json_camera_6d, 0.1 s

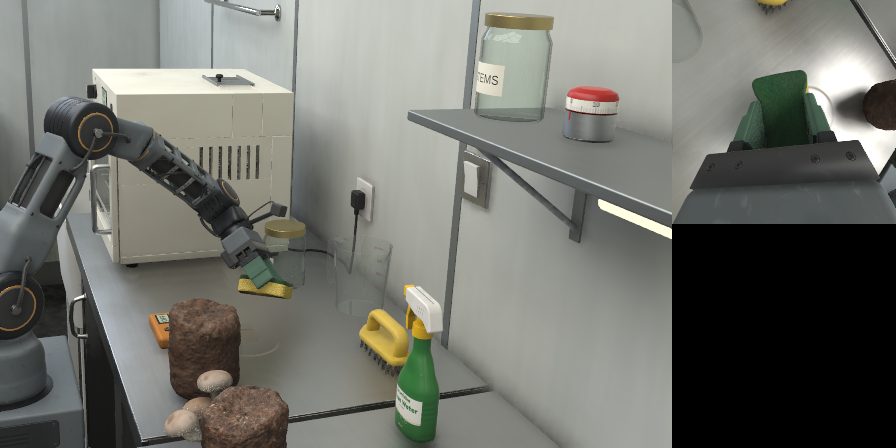R -134 107 1669, 55 81 -22, -21 -12 -97, 46. Camera 1596, 5 -95 -29
{"arm": {"position": [-0.134, 0.107, 1.669], "rotation": [0.808, -0.580, -0.107, -0.212, -0.116, -0.970], "gripper": 0.046}}

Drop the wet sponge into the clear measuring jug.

{"arm": {"position": [-0.130, 0.104, 1.667], "rotation": [0.814, -0.576, -0.070, -0.182, -0.138, -0.974], "gripper": 0.045}}
